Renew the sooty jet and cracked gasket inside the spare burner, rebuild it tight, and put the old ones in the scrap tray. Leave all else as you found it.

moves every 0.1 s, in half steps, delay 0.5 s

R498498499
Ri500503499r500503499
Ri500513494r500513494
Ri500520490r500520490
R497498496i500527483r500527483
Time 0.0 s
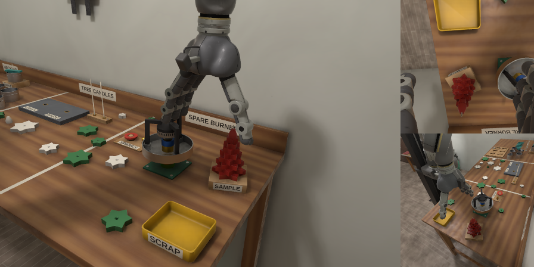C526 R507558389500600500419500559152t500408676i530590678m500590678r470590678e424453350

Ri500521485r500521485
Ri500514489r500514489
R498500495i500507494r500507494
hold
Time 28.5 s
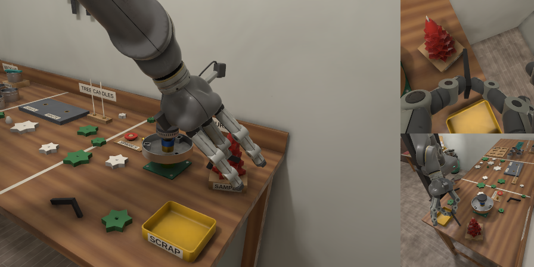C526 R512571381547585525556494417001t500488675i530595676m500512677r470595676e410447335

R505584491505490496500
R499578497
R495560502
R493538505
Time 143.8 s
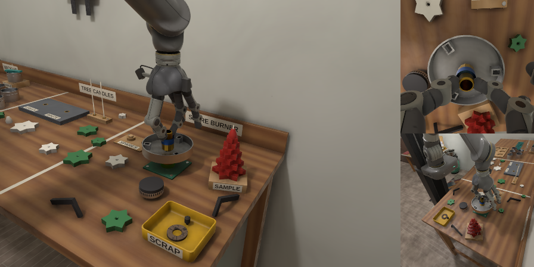C526 R483581424501600501566499575017t500477674i530595676m500518677r470595676e419457370

R497502501500604500500
R497502501500606500500
R497502501502606501500
R497502501502606501500
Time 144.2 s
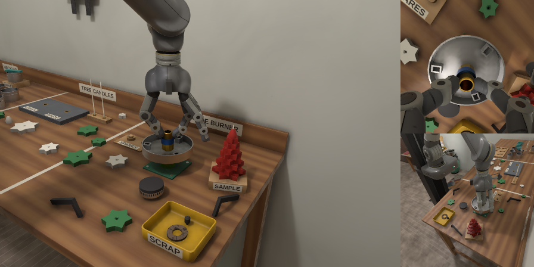C526 R483581424500600500600500503017t500477674i530595676m500518677r470595676e416457374

R497502501500606500500
R497502501500606500500
R497502501502606501500
R497502501502606501500
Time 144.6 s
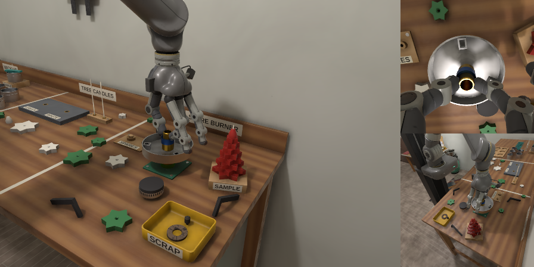C526 R483581424501600500570499429017t500478674i530595676m500518677r470595676e412458378

R497502501500606500500
R497502501500606500500
R497502501501604498500
R497502501501604498500
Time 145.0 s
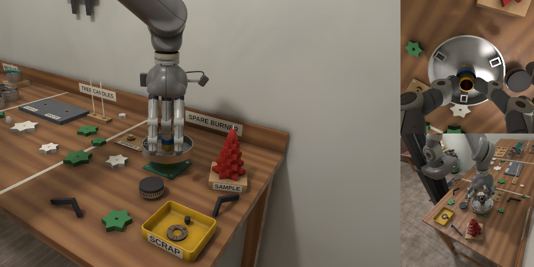C526 R482581424501600500496500400017t500478674i530595676m500518677r470595676e407460384

R497502501501590498500
R498502499501566498500
R498502499502552501500e484524532
R497504498500550500500e471548557
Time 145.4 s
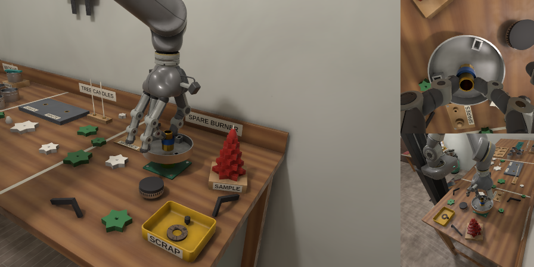C526 R482581424500600500424500435017t500478674i530595676m500518677r470595676e402463391

R498502499499538497500e464554560
R497502501499516497500
hold
hold
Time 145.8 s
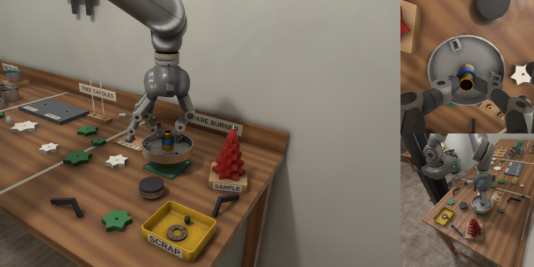C526 R482581424500600500400500492017t500477674i530595676m500518677r470595676e397467398

Rt500518493m500472487
Rt500499500m500499500
Rt500498500m500501500
Rt500498500m500502500
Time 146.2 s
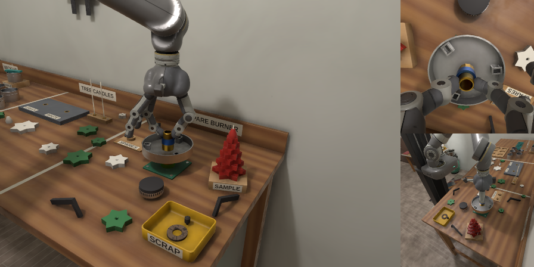C526 R482581424500600500401500515017t500477674i530595676m500518677r470595676e391475407

Rt500498500m500503500
Rt500498500
hold
hold
R499500497500476500500i500510495m500503500r500510495
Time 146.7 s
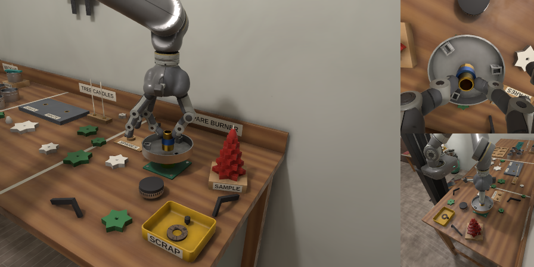C526 R482581424500600500401500515021t500475675i530595676m500519678r470595676e391475407

R498500495500430500500i500516491m500504500r500517491
R498498495500400500500t500500501i500517490r500517490
R500496496500392500500i500514491r500514491
R501498498500392500500t500499501i500511493r500510492
R501498498500392500500i500509493r500510492
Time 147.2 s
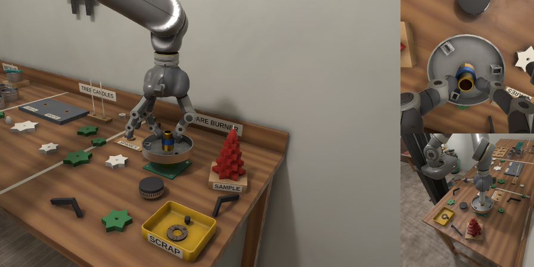C526 R482581424500600500401501514026t500473675i530595676m500522678r470595676e391475407

R499498497500392500500i500507494r500507494
R499500497500392500500
R498500499500392500500r500501499
R500500500500392500500r500503497
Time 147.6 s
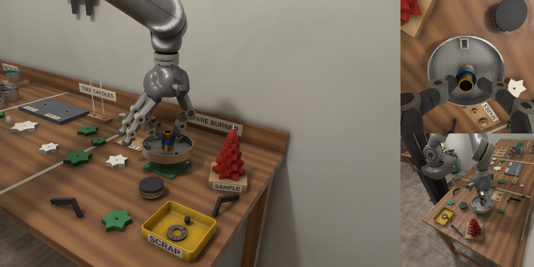C526 R482581424500600500414500449030t500472675i530613666m500526678r470614666e396468399

R500500500500392500500
R498500499500392500500
R498498499500392500500
R498498499500392500500
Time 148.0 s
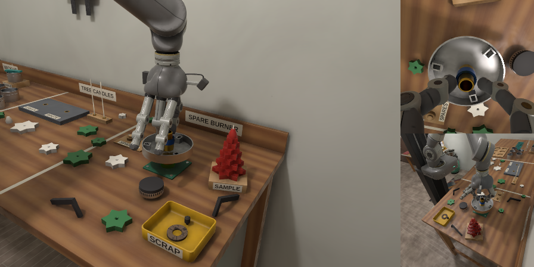C526 R483581423501600500481500402030t500472676i530623658m500526678r470622659e403463390

R500500500500394500500
R500500500499394502500
R498500499499396502500
R498500499500398500500
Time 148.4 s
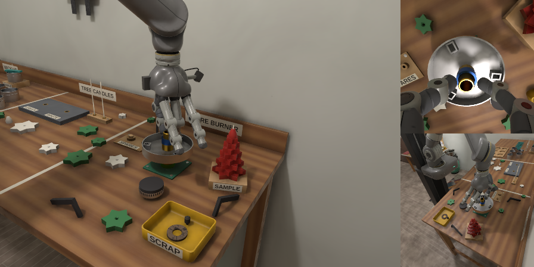C526 R483581424501600500561499421031t500472676i530624657m500526678r470622659e408460383

R497500501500398500500
R497500501500396500500
R498500499500396500500
R498500499500398500500
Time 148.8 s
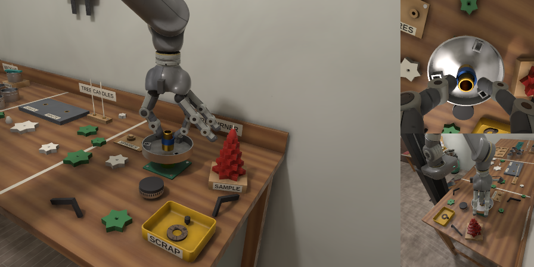C526 R483581424500600500600500492031t500472676i530624657m500526678r470622659e413458378

R498500499500398500500
R497500498500398500500
R497500498500398500500
R497500498500396500500
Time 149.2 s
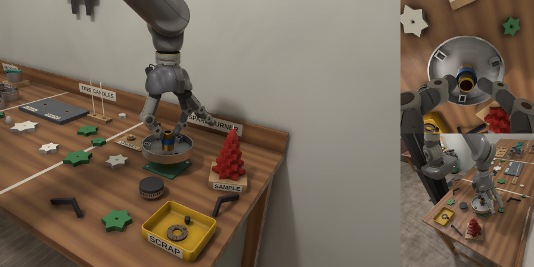C526 R483581424500600500575500567031t500472676i530624657m500526678r470622659e416458374

R497500498500396500500
R497500498500398500500
R498500499500398500500
R498500499500396500500
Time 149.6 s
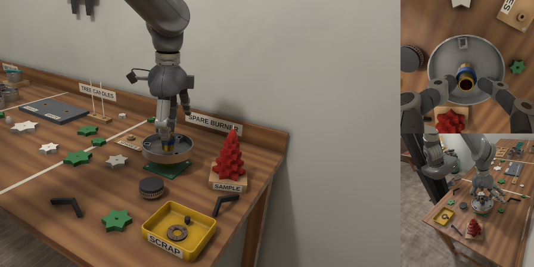C526 R483581424501600500504500600031t500472676i530624657m500526678r470622659e420457369

R499500497500396500500
R497500496500398500500
R499500497500398500500
R499500497498424499500
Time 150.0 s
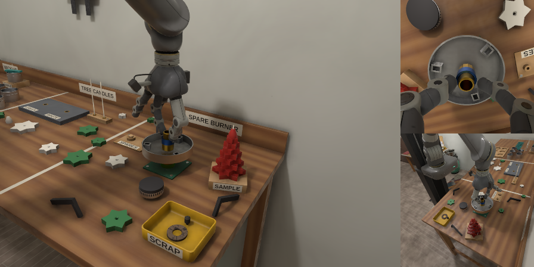C526 R482581424501600500431500572031t500472676i530624657m500526678r470622659e423457365

R498500499500468500500
hold
hold
Rt500501500r500503498
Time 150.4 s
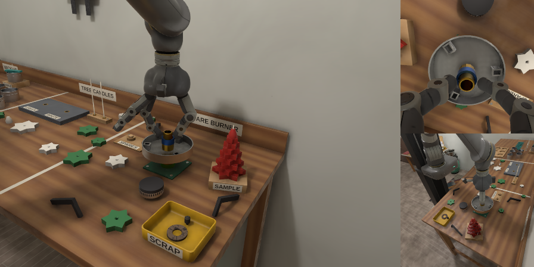C526 R482581424500600500400500500031t500472676i530624657m500526678r470622659e426457361

Rt500505500m500492500
Rm500491500
Rt500505500m500496500
Rt500501500
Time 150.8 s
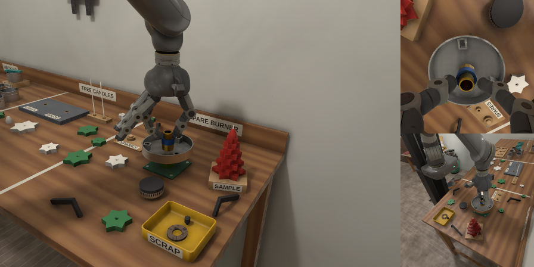C526 R482581424500600500406500466031t500472676i530624657m500526678r470622659e428458360

Rt500514495i500497503m500479491r500497503
Rt500527487i500493506m500460478r500493506
Rt500535481i500493506m500450467r500493506
Ri500492506m500451469r500492506
